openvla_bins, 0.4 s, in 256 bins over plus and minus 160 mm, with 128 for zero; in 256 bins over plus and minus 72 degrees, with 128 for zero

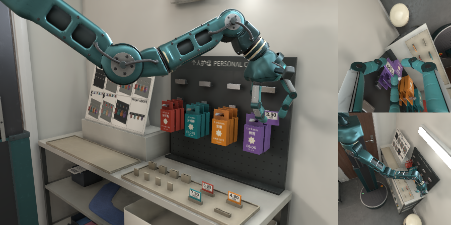R 254 3 725, 20 93 32, -95 10 30, 42, tips 0 -30 153, 23 13 151, -27 16 153. Base. Camera 427, 0 -98 -21

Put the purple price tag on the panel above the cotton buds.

147 58 171 135 125 125 47 128 128 128 128 128 128 128 128 128 128 128 128
